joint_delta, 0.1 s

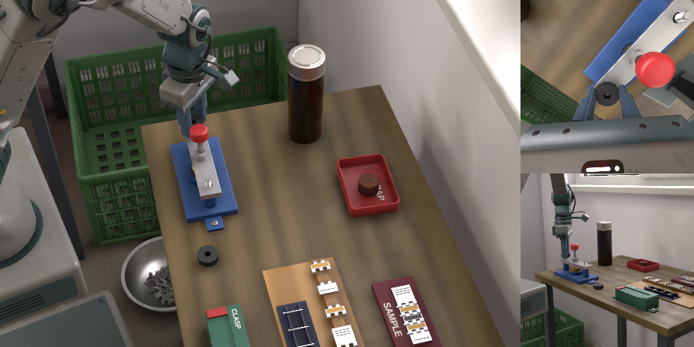R joints 29 25 46 126 -30 39 -87, 444 66 84, 0 -1 -100, -82 -57 0, 34. Torso joints 431. Base. Camera 103 -978 1180, 27 60 -75, 90 -43 -2

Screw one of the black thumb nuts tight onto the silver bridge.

R438479424503554477737490 B500500500
